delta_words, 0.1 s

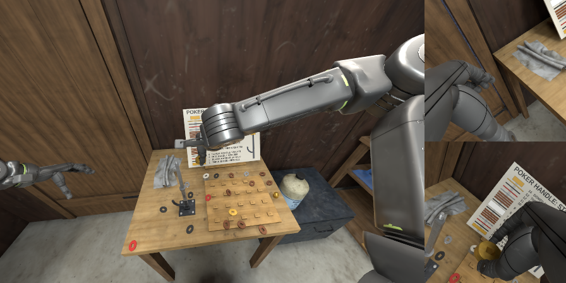R -36 314 316, -13 99 0, -20 -3 98, 15, tips 13 17 105, 13 50 105, 5 38 53, -8 36 47, -18 35 43. L -457 421 296, 34 94 -2, -5 0 -100, 81, tips 13 10 103, 18 -89 104, 3 -90 105, -11 -90 102, -24 -88 86. Base. Camera 622, 0 62 78, 100 0 0

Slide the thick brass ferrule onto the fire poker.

R left 34 up 8 near 6 cw 9 close 15t501515497i502486495m500500501r500500501l500500500 L right 0 B500500500
